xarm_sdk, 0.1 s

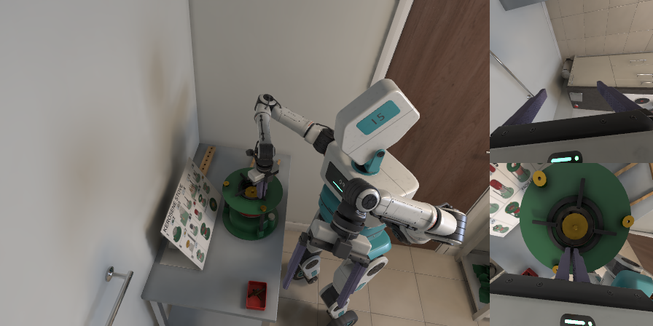R 352 -236 236, 0 0 -100, -99 -16 0, 8. L 551 342 618, 48 28 -83, -76 60 -24, 128. Base. Camera 878 568 1398, -33 -62 -71, -90 44 4
right.set_servo_cartesian([352.5, -236.3, 236.2, 179.9, 0.1, -80.7])
right.set_gripper_position(50)
left.set_servo_cartesian([551.2, 341.5, 618.3, -163.9, 30.5, -120.0])
left.set_gripper_position(850)
base.move(0.0, 0.0, 0.0)

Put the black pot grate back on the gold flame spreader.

right.set_servo_cartesian([352.3, -236.5, 236.5, 179.9, 0.0, -80.7])
right.set_gripper_position(197)
left.set_servo_cartesian([551.1, 341.6, 618.3, -163.9, 30.5, -120.0])
base.move(-0.1, 0.0, 0.0)
